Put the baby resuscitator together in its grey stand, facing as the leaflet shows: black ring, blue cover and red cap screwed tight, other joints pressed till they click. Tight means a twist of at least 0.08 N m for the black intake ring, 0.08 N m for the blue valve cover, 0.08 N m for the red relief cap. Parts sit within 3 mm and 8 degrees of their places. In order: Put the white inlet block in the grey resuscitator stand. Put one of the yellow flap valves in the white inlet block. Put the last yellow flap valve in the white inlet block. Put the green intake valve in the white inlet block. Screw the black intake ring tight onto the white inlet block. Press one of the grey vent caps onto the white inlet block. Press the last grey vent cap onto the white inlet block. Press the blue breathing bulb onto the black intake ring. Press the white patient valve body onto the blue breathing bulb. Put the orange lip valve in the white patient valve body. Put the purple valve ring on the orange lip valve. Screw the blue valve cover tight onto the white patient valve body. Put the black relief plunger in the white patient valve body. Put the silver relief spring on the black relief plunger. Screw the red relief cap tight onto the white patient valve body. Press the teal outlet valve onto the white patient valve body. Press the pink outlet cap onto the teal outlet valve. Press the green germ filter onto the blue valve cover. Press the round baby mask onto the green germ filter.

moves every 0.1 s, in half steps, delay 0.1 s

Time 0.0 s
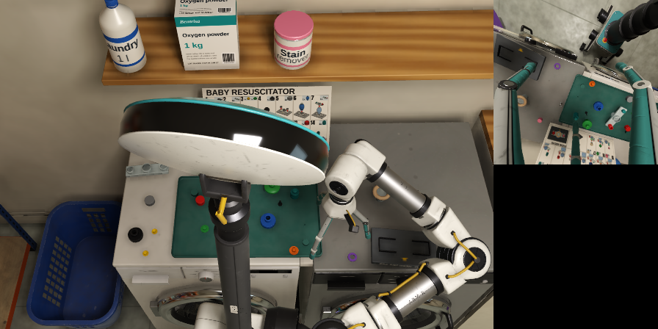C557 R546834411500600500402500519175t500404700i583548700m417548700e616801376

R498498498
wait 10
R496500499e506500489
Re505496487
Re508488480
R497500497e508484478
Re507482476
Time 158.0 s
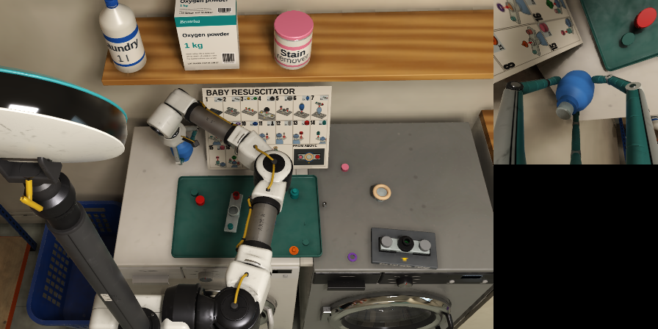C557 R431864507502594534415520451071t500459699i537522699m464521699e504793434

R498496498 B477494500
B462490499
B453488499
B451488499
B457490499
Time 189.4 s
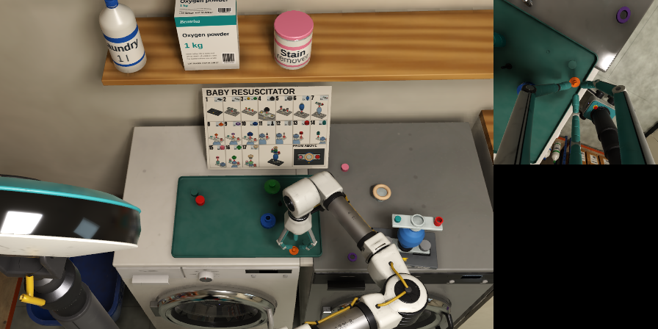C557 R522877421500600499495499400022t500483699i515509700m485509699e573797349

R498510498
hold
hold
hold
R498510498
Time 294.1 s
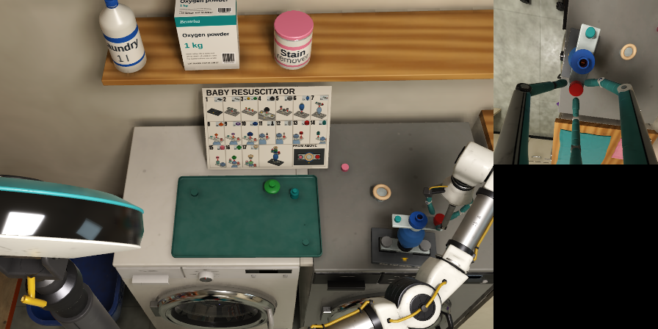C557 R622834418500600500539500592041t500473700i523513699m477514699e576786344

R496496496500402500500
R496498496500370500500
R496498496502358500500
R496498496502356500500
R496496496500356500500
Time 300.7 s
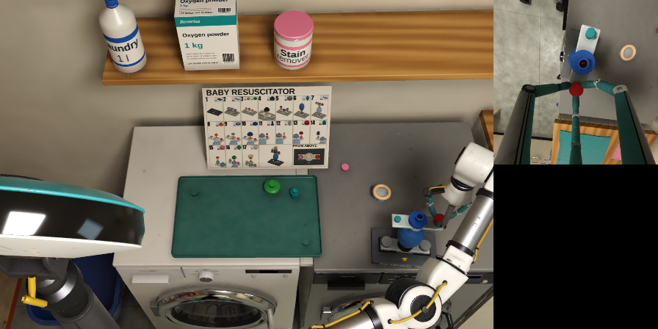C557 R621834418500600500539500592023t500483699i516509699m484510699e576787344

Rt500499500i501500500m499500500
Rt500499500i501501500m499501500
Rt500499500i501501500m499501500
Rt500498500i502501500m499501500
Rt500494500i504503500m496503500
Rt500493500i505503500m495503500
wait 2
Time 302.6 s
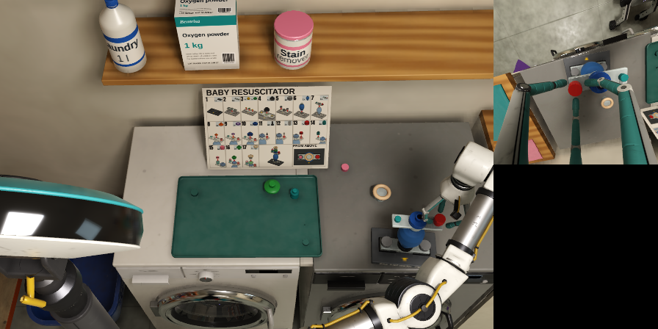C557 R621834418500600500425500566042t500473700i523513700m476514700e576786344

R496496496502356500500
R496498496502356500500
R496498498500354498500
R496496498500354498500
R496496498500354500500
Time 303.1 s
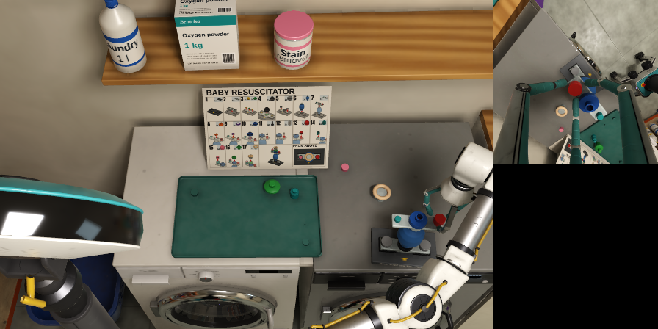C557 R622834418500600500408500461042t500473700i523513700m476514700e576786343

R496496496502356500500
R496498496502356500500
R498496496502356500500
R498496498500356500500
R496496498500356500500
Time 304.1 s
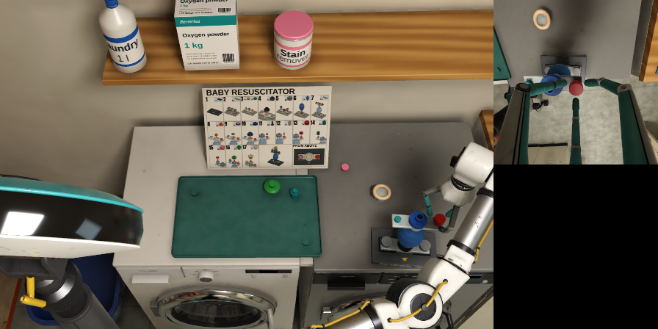C557 R621834418500600500587500451042t500473700i523513700m476514700e576785343

R496498498500356500500
R496498498500356500500
R496496498500364500500t500503500i497498500m503498500
R498496496500404500500t500505500i495497500m505497500
R496496496t500505500
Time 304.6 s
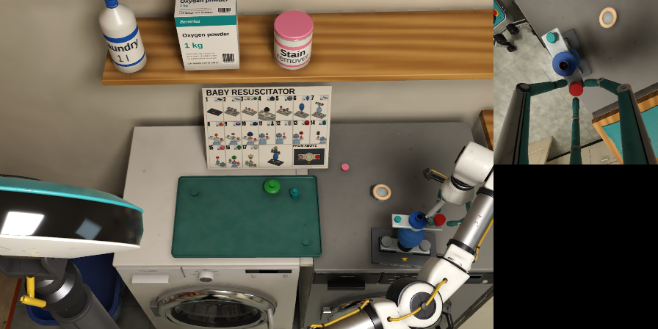C557 R621834418500600500584501554038t500474699i522512700m478513700e576784344

Rt500505500i495497500m505497500
Rt500505500i495497500m505497500
Rt500505500i495497500m505497500
Rt500501500i500500499m501500500
Rt500505498i492495497m509495497
Rt500511496i484491494m516491494
Rt500515495i478488492m521488491
Ri479489492
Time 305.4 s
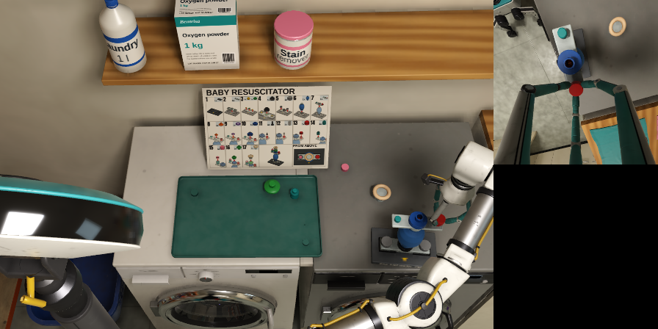C557 R621834418500600499577501563024t500482699i516509699m484510700e576784344

hold
R496496496502508500500
R496496496502548500500
R496496496500596500500
R496494498500630500500
R496494498500642500500
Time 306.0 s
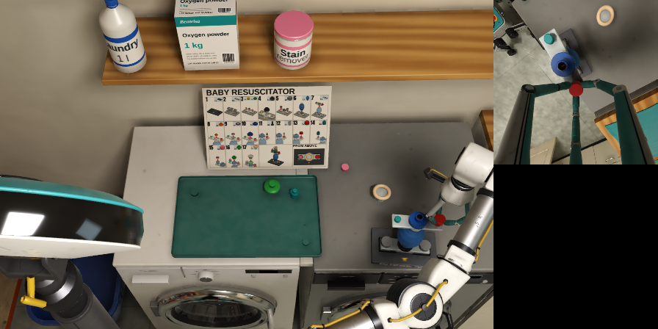C557 R621834418499600500595501532023t500483699i516509699m484510699e576785343

R496496496500644500500
R496496496500644500500
R496496496500644500500
R496494496500644500500
R496494496500644500500
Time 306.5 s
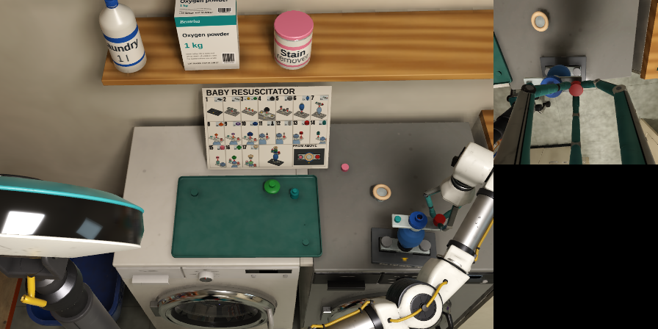C557 R621834418499600500571500429023t500482699i516509699m484510699e576785343

R496496496500644500500e499496510
R496496496500646500500
R496494496500646500500i479491492m518488492
R496494496500646500500
R496494496498644500500
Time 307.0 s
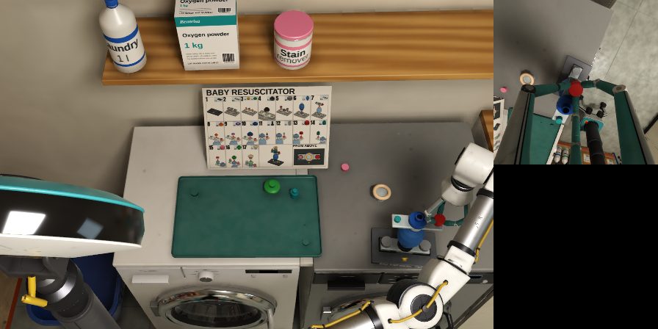C557 R622834418500600501467500405023t500482699i516509699m484509699e576785343

R496494496500644500500
R494494496500644500500
R496494496500644500500
R496496496500646500500
R494496498500646500500
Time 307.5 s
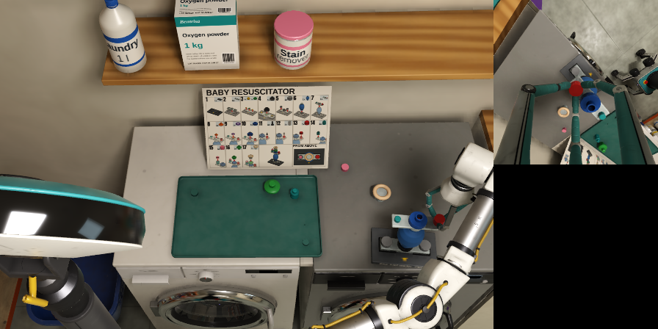C557 R622835418500600500401500487023t500483699i516509699m483509699e576786343

R494494496500646500500m520489492
R496494496500644500500
R496494498500644500500
R496494498500644500500
R496494496500644500500
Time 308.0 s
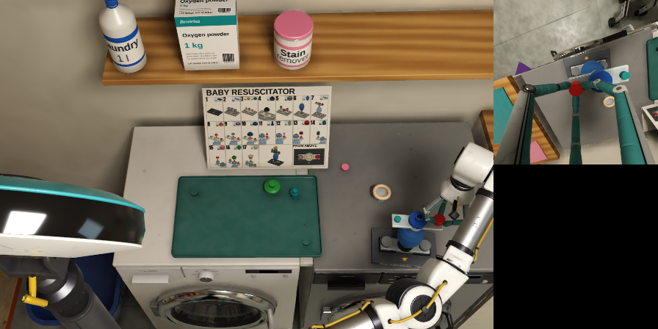C557 R622835418500600500445500584023t500482699i516509699m484509699e576787344

R496494496500644500500
R496494496500636500500
R496494496500596500500
hold
R496494496502516500500
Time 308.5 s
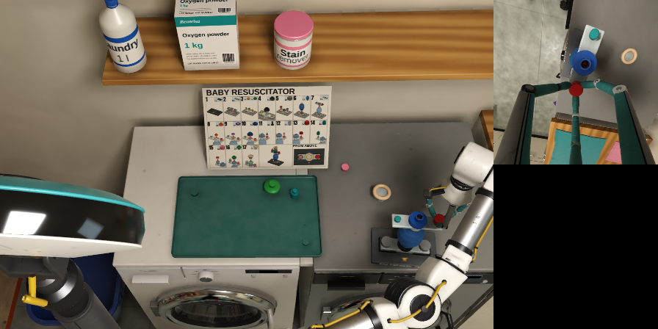C557 R621835418500600499536501593023t500482699i516509699m484509699e576787344

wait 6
R496492496
hold
hold
Rt500507498i489495497m510495497
Rt500501500i500500501m500500501
Rt500499500i501500500m499500500
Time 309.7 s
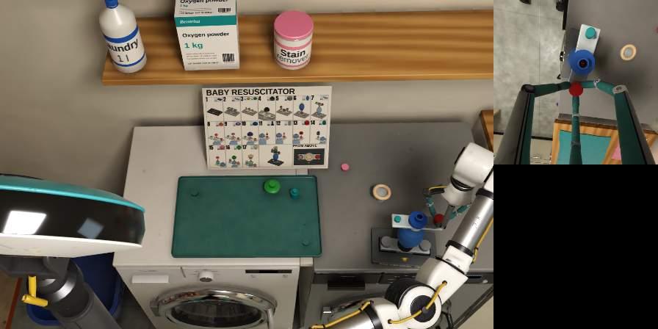C557 R621835418500600500539500592024t500482699i517509700m483510700e576787344

Rt500498500i501501499m499500499
Rt500498500i501501499m499501499
Rt500498500i502501500m498501500
Rt500494500i505503500m495503500
Rt500494500
hold
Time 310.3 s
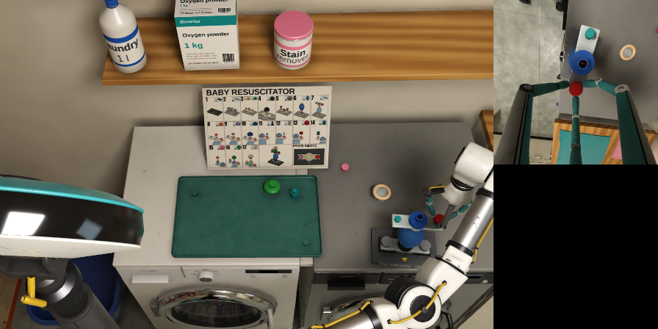C557 R621834418500600500539500592033t500477699i520511700m479512700e576787344

hold
hold
hold
R498496496500474500500
R498496496500426500500
R496496496500384500500
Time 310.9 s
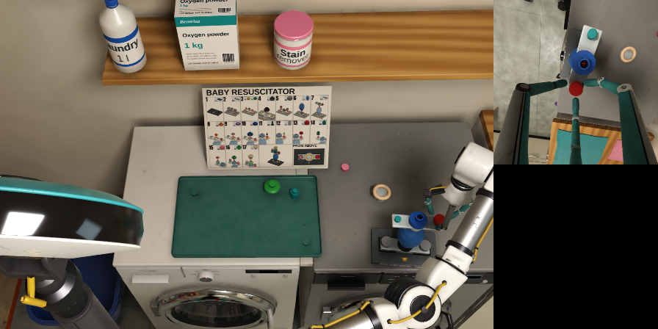C557 R622834418500600500531500595041t500473699i523513700m476514700e576787344

R496496496500362500500
R496496496500358500500
R496498496500356500500
R496498498502356500500
R496498498502356500500
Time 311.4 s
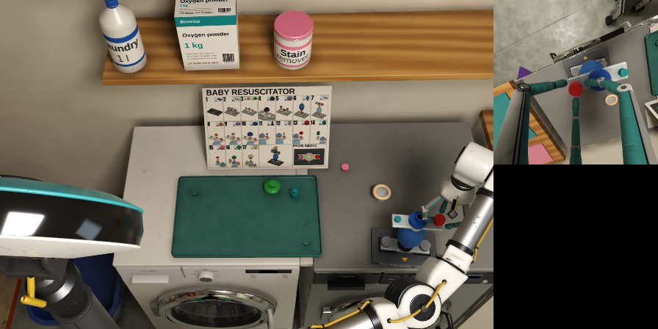C557 R621834418500600499433500574041t500473699i523513700m476514700e576787344

R496496496502356500500
R496496496500356498500
R496496496500356498500
R496496498502356500500
R498498496502384500500t500505500i496498500m505497500
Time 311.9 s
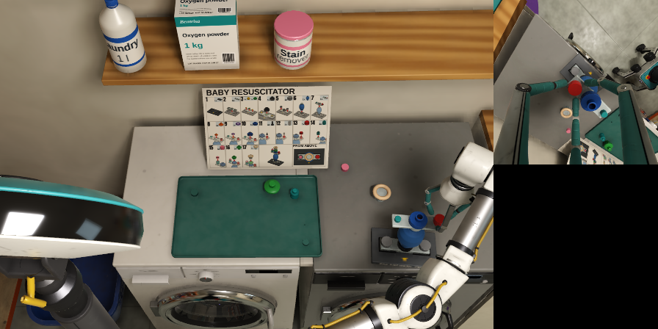C557 R621834418500600500404500473041t500473699i523513700m476514700e576786344

R498498496500430500500
Rt500505500i496498500
Rt500505500i496498500m505497500
Rt500505500i496498500
Rt500499500i496497500m505497500
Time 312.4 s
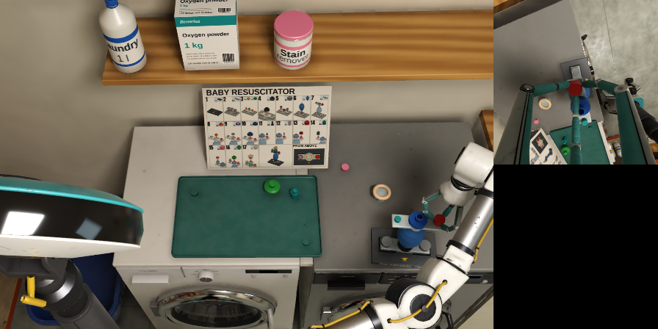C557 R622834418500600500423500436028t500480700i518510699m482510700e576786344

Ri500499500m500500499
Rt500508498i493496498m508495497
R496496498502526500500t500515496i487493495m514492495
R496496498502572500500t500518495i480489492m521488492
R496496496500614500500t500513496i483490494m517489494
R496496496500636500500t500510497i486491495m514491495e499494510
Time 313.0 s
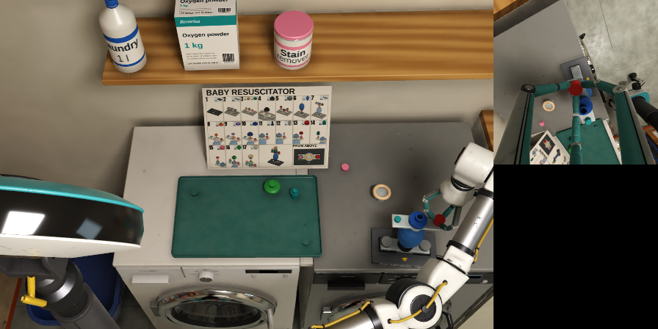C557 R622834418500600500414500449024t500481699i516509699m485510699e576786343

R496496496500642500500t500511496i485491494
R496496496500642500500t500513496i483490494m516490494
R496496496500632500500t500515496i481489493m518488493
R496496496500616500500t500515495i481488492m520488492
R496496496500596500500t500513496i483491493m516489493
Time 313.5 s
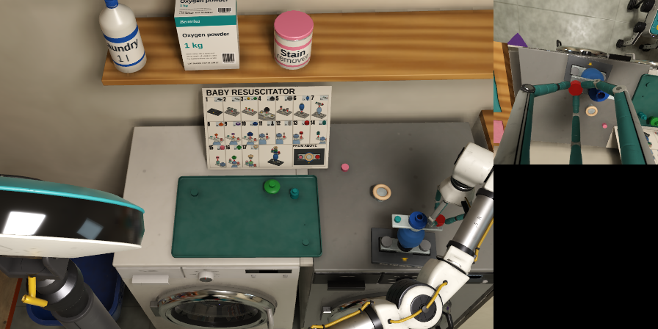C557 R622834418500600500413500550024t500481699i516509699m485510699e576786343

R496494496500582500500t500510497i485495495m512488495
R496494496500568500500t500510497i483496494m511486495
R496494496500558500500t500512496i480495493m513484493
R496494496500542500500t500514496i478494492m515483493
R496494496500524500500i477494492m515482493
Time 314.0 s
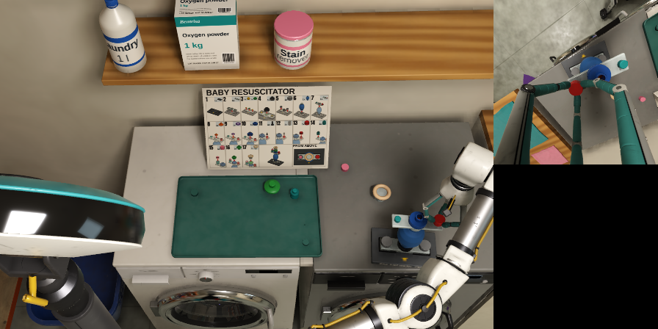C557 R622835418500600500459500591024t500482699i517507699m486512699e576786343

Ri476496492m514481492
Ri476497492m513480492
hold
R496494496i476498492m513478492
Rt500507498i488499497m507490497
Rt500501500i500499500m501500500
Rt500499500i501500500m499501500
Rt500498500i501501500
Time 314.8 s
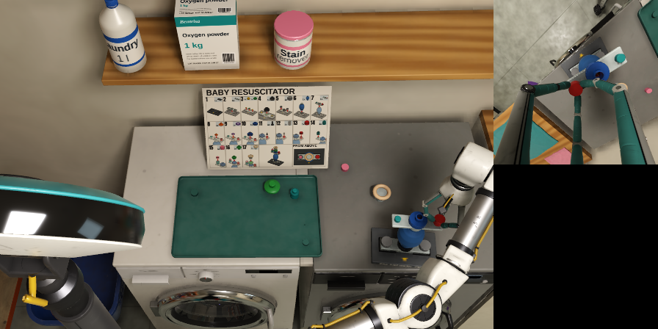C557 R621834418500600500468500595025t500481699i518506699m486514700e576786344

Rt500498500i501502500m498500500
Rt500498500i502502500m498500500
Rt500493500i506505500m492501500
Rt500494500i505505500m493500500
Ri503504500m494500500
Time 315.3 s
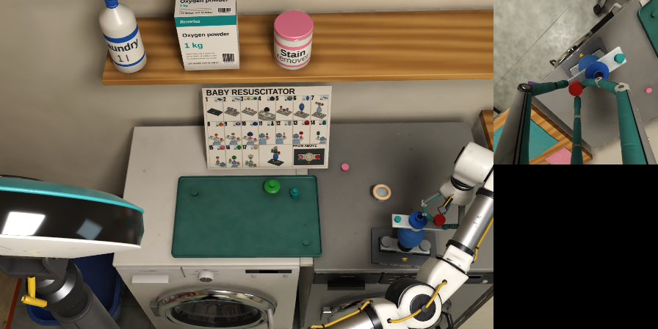C557 R621834418500600500469500595038t500474699i523510700m480515700e576786344

Ri500502500m498499500
hold
Ri500501500
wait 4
R496498496
R496500496
hold
hold
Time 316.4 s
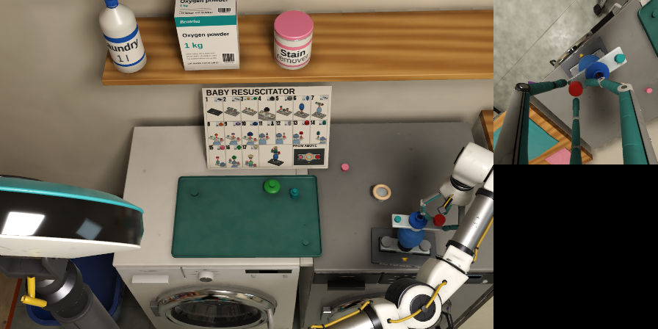C557 R621835418500600499469501595042t500472699i524514700m476515700e576786344

R496496498
hold
R496492498
R496474496
R494452500t500498500i501501500m498500500
R481434517500494500500
R463434541500486500500
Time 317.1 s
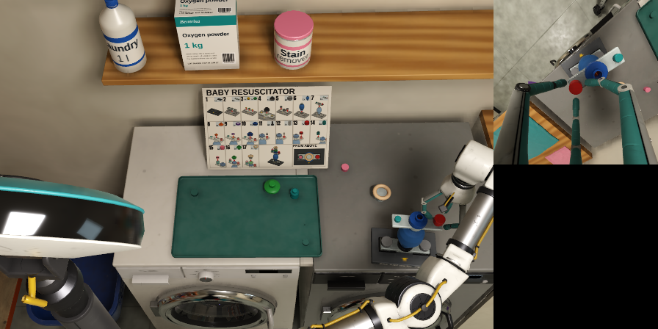C557 R621831418500600500469500595043t500472699i524514700m476514700e575785345

R441464570500478500500
R424500590500472498500
R409528601500468498500
R399542603500464500500
R387548598502462500500
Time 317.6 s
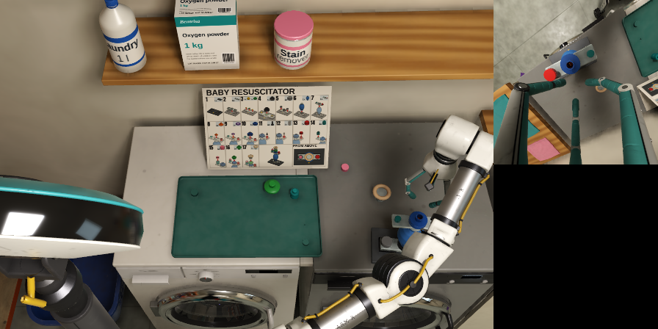C557 R609826434500600499453501588046t500470699i525515700m474515700e569781358

R378552587502462500500
R371556569502462500500
R364558556500462502500
R359560546500464502500
R357560540500464502500
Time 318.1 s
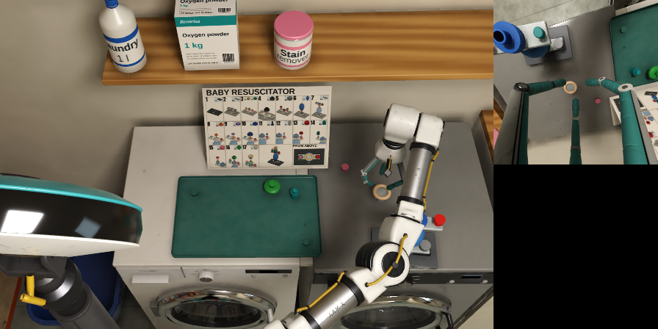C557 R583838453501600500430501571046t500470699i525515700m474515700e563789368

R358560538500464502500
R358560538500464502500
R358560538500464502500
R358560538502464502500
R362560538502464502500
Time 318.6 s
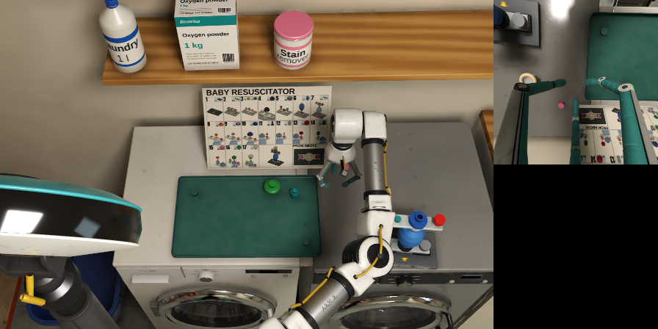C557 R551853463500600499413501549046t500470699i525515700m474515700e556798376

R374562533500468500500
R404568525500474500500
R435572517500484500500
R466562506502492502500
R486548501
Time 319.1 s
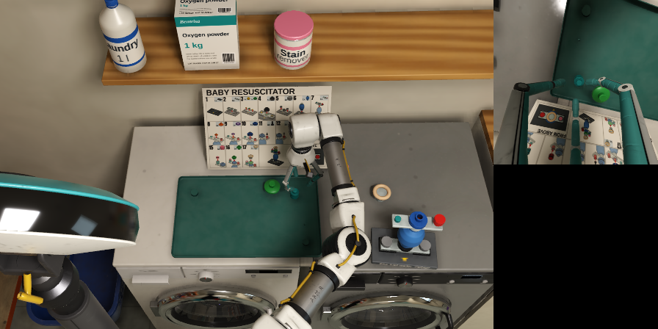C557 R527868470501600499404501528046t500470699i525515700m474515700e547805384

R496526498
hold
hold
hold
hold
hold
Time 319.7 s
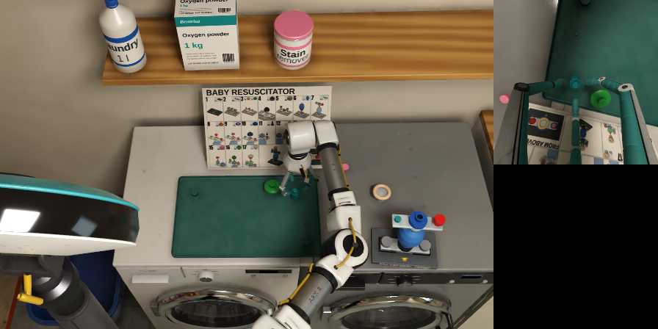C557 R525875471500600500404500527046t500470699i525515700m474515700e546809384

R500496498
hold
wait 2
R500508496
R500520496
R500532496
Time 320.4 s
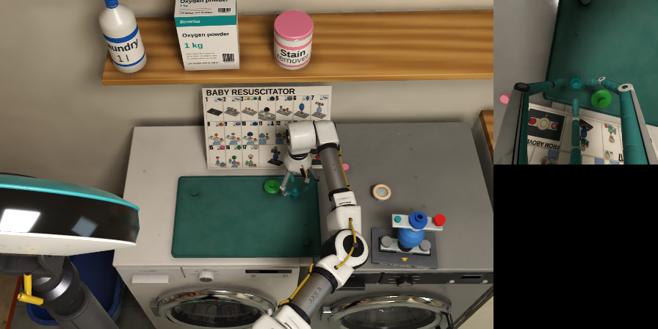C557 R525876471500600500404500527046t500470699i525515700m474515700e546809384

R498534498
R498530498
R498522498
R498512496500500498500
hold
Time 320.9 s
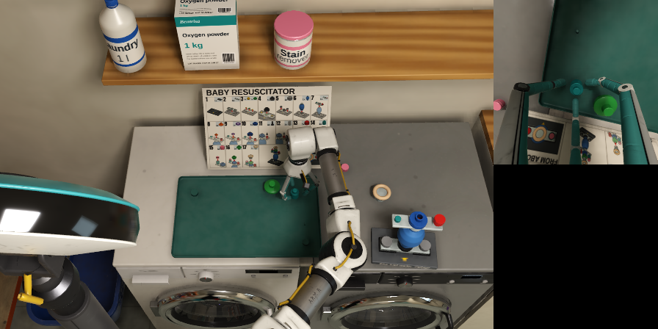C557 R526883471500600500404500527046t500470699i525515700m474515700e546812383

hold
Rt500502500i497498500m503498500
Rt500505500i495497500m505497500
Rm505497500
Rt500505500i495497500m505497500
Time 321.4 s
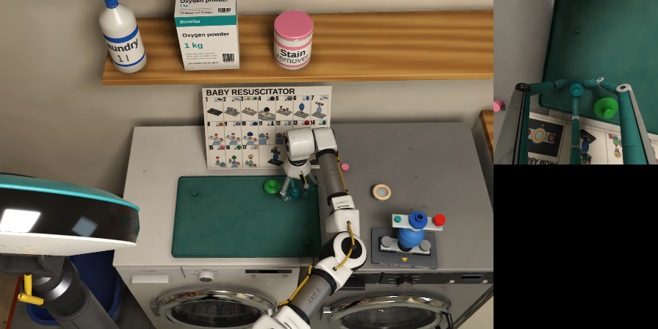C557 R526883470500600500404501527038t500474699i521512700m478512700e545812383

Rt500505500i495497500m505497500
Rt500505500i495497500m505497500
Rt500505500i495497500m506497500
Rt500505500i500500499m501500499
Rt500503499i494497498m507497498
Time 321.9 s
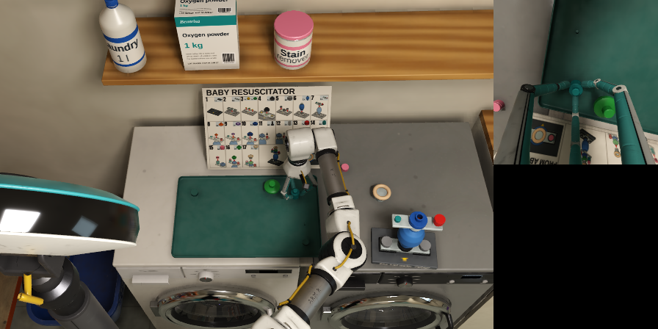C557 R526883470500600500404500527026t500481700i517509700m483509701e545812383

Rt500510496i484491494m517491493
Rt500517493i474485489m526485489
Rt500520493i472485488m528484488
Rm527484488
Rt500518494
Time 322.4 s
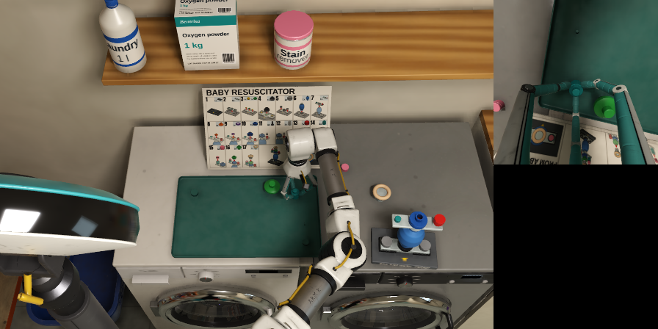C557 R526883470500600500404500527022t500483698i516509699m484509700e545812383

R498492498
R498474498
R500448496
R515414485
R536390471
